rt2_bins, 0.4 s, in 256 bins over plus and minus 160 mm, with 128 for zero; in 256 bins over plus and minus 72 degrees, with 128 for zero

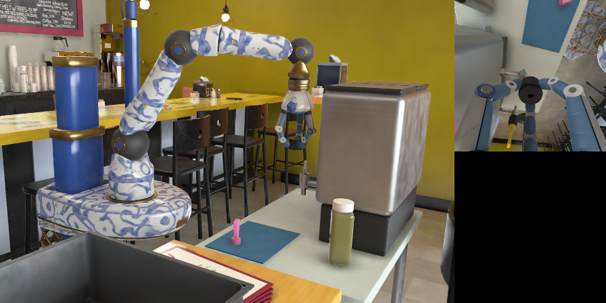R 534 159 986, -1 7 -100, -94 35 4, 33, tips 0 -24 147, 21 12 146, -21 12 146. Base. Camera 962 -1025 1215, -47 86 -21, 87 49 2

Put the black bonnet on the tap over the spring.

0 141 155 135 128 128 135 223 128 128 128 128 128 128 128 128 128 128 128 128
